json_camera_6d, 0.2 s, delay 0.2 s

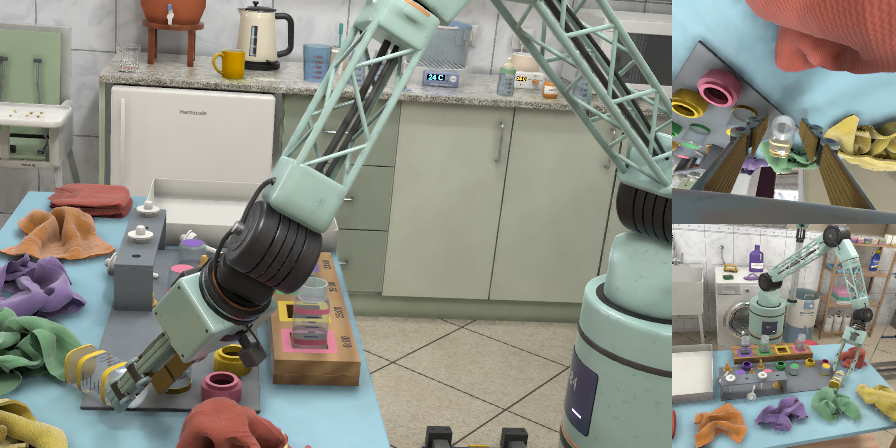R -262 220 1307, -57 57 60, -61 20 -77, 63. Base. Camera 683, 8 -95 -31
{"arm": {"position": [-0.262, 0.220, 1.307], "rotation": [0.556, 0.797, -0.236, -0.609, 0.198, -0.768], "gripper": 0.063}, "base": [0.000, 0.000, 0.000]}

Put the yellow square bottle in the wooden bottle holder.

{"arm": {"position": [-0.270, 0.227, 1.316], "rotation": [0.554, 0.800, -0.229, -0.603, 0.196, -0.773], "gripper": 0.063}, "base": [0.000, 0.000, 0.000]}
